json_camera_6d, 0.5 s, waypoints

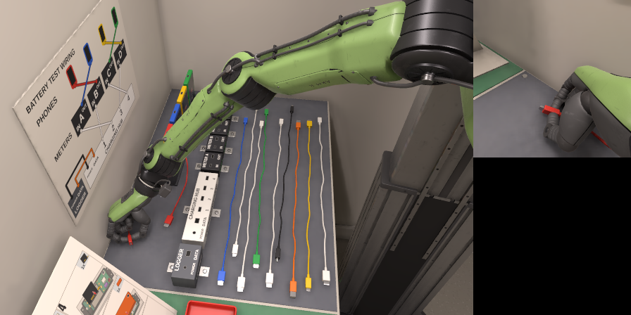R -255 204 943, 7 91 41, -98 14 -16, 0, tips 18 38 105, 19 56 108, 7 44 63, -10 43 56. Base. Camera 824, 0 -69 -73
{"arm": {"position": [-0.255, 0.204, 0.943], "rotation": [0.204, 0.386, -0.900, -0.977, 0.141, -0.160], "gripper": 0.000, "thumb": [0.018, 0.038, 0.105], "index": [0.019, 0.056, 0.108], "middle": [0.007, 0.044, 0.063], "ring": [-0.010, 0.043, 0.056]}, "base": [0.000, 0.000, 0.000]}

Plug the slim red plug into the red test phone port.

{"arm": {"position": [-0.255, 0.204, 0.943], "rotation": [0.204, 0.386, -0.900, -0.977, 0.142, -0.161], "gripper": 0.002, "thumb": [0.017, 0.034, 0.105], "index": [0.019, 0.060, 0.108], "middle": [0.007, 0.045, 0.063], "ring": [-0.010, 0.042, 0.056]}, "base": [0.000, 0.000, 0.000]}
